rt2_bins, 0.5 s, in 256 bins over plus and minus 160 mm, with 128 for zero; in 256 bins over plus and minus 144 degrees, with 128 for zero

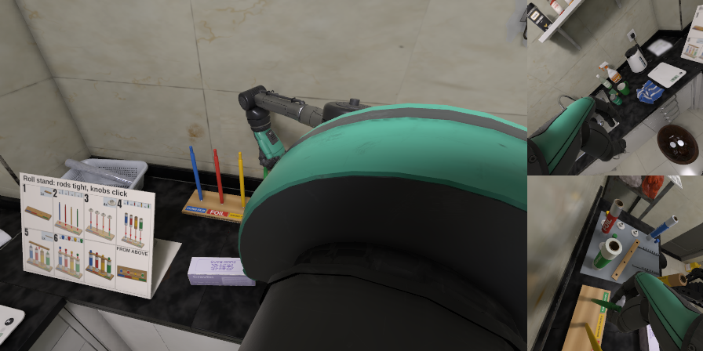R 335 -678 1022, 34 -4 -94, -94 9 -34, 4, tips 15 34 124, 16 60 125, 7 45 63, -11 43 55, -22 41 51. L 386 301 1253, -1 0 -100, -99 -14 1, 30, tips 15 -24 125, 24 -69 126, 6 -69 126, -10 -41 66, -21 -39 59. Base. Head -63 38. Camera 40 -77 1506, 35 -70 -62, -89 -45 0

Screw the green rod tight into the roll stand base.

0 128 127 129 128 128 157 230 126 118 130 127 137 130 128 128 128 128 128 128 128 128 128 128 128 128 128 128 128 176 128 128 128 128 128 128 128 128 128 128 128 128 128 128 128 128 128 128 128 128
